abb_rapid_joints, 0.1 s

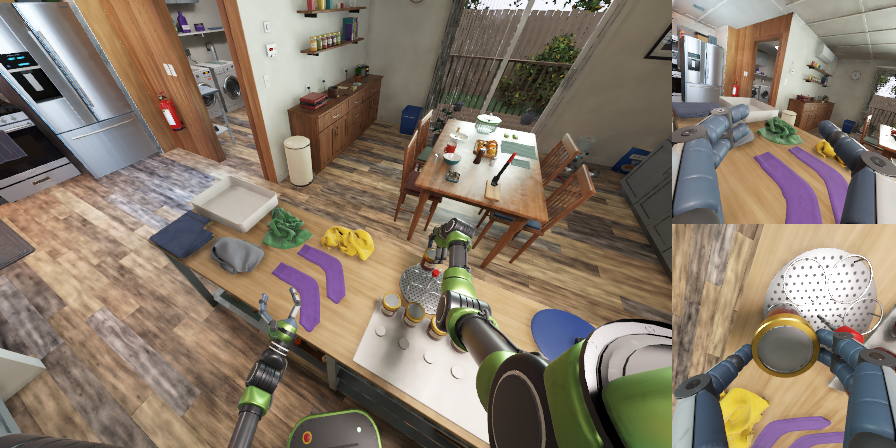R joints 29 36 55 18 -55 150, 669 -511 1023, -1 0 -100, -100 8 2, 65, tips 0 -41 145, 12 41 147, -12 41 147. L joints -12 -24 96 144 -36 -57, 498 144 1113, 98 15 17, 13 -99 11, 76, tips 0 47 145, 12 -46 147, -12 -47 147. Torso joints 826. Base. Camera 115 -11 1834, 70 -8 -71, -11 -99 0
T_ROB_R: MoveAbsJ [28.6,35.5,54.9,18.4,-55.0,150.2], vmax, fine, tool0;
T_ROB_R: g_MoveTo 64.8;
T_ROB_R: Set_thumb [0.0,-40.6,144.9];
T_ROB_R: Set_index [11.5,41.4,146.5];
T_ROB_R: Set_middle [-11.5,41.2,146.6];
T_ROB_L: MoveAbsJ [-11.7,-24.4,96.2,144.3,-35.9,-56.8], vmax, fine, tool0;
T_ROB_L: g_MoveTo 76.5;
T_ROB_L: Set_thumb [0.0,47.2,145.3];
T_ROB_L: Set_index [11.5,-45.9,147.2];
T_ROB_L: Set_middle [-11.5,-46.8,146.9];
Set_torso [826.1];
Set_base [0.0,0.0,0.0];

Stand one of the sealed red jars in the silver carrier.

T_ROB_R: MoveAbsJ [28.5,35.5,53.6,18.6,-53.6,149.7], vmax, fine, tool0;
T_ROB_R: g_MoveTo 49.9;
T_ROB_R: Set_thumb [0.0,-25.5,142.8];
T_ROB_R: Set_index [11.5,28.5,144.7];
T_ROB_R: Set_middle [-11.5,27.6,144.8];
T_ROB_L: MoveAbsJ [-11.6,-24.4,96.2,144.3,-36.0,-56.8], vmax, fine, tool0;
T_ROB_L: Set_thumb [0.0,47.5,145.3];
T_ROB_L: Set_index [11.5,-45.5,147.2];
T_ROB_L: Set_middle [-11.5,-46.5,146.9];
Set_base [0.1,0.1,0.0];
